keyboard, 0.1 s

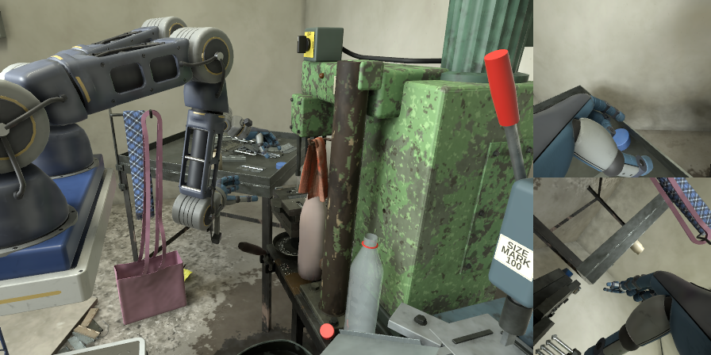R -57 378 888, 83 12 54, -54 -1 84, 81, tips 13 -11 103, 18 89 104, 4 90 105, -10 90 102. L 25 361 1216, 56 80 -23, -59 18 -79, 38, tips 13 -4 104, 13 -74 105, 5 -37 62, -9 -34 55. Camera 1066, 0 35 94, 100 -1 0

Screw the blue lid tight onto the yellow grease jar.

R> a4 r1 w6 q1 L> f5 w13 k2 q5
